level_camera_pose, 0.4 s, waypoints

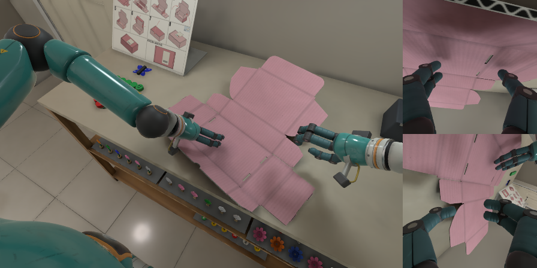R 244 462 289, -51 65 56, -70 -70 17, 46, tips 0 -32 131, 12 30 130, -12 31 130. L -14 530 392, 46 77 45, -75 7 66, 105, tips 0 62 146, 12 -60 146, -12 -60 146. Base. Camera 1320, -4 81 58, 100 4 0
R561615322449565556430430517046t500500500i500500500m500500500 L496633348546577545425507566105t500500500i500500500m500500500 B500500500

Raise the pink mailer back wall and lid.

R567620329435536567446416493048t500499498i500501500m500501500 L496637348546577545425507566105
